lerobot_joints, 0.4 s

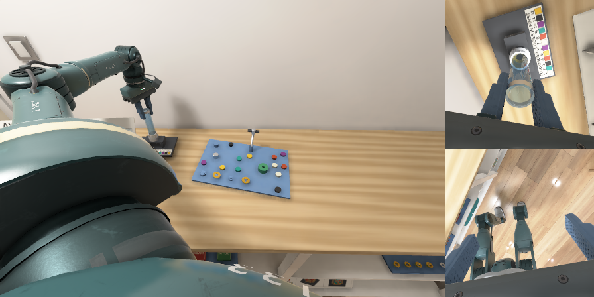R joints 135 46 -106 109 -55 97 -119, 372 -188 396, 0 0 -100, 0 -100 0, 110. L joints 51 91 -55 57 -88 87 -107, 308 721 173, 0 0 -100, -96 -28 0, 29. Torso joints 400. Base. Head 46 42. Camera 87 60 555, 52 54 -67, 72 -69 0
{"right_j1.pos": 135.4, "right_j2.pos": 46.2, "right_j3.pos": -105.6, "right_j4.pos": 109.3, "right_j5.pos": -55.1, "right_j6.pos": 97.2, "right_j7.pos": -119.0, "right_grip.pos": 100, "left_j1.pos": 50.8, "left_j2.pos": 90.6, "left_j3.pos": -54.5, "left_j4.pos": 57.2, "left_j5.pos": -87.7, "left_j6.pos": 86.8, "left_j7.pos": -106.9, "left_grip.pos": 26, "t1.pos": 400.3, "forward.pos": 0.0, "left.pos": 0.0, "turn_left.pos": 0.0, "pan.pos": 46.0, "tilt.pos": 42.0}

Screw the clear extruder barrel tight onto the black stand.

{"right_j1.pos": 135.5, "right_j2.pos": 46.2, "right_j3.pos": -105.6, "right_j4.pos": 109.3, "right_j5.pos": -55.1, "right_j6.pos": 97.2, "right_j7.pos": -118.9, "right_grip.pos": 100, "left_j1.pos": 49.5, "left_j2.pos": 90.5, "left_j3.pos": -53.3, "left_j4.pos": 57.0, "left_j5.pos": -87.6, "left_j6.pos": 86.9, "left_j7.pos": -154.4, "left_grip.pos": 0, "t1.pos": 400.4, "forward.pos": 0.0, "left.pos": 0.0, "turn_left.pos": 0.0, "pan.pos": 46.0, "tilt.pos": 42.0}
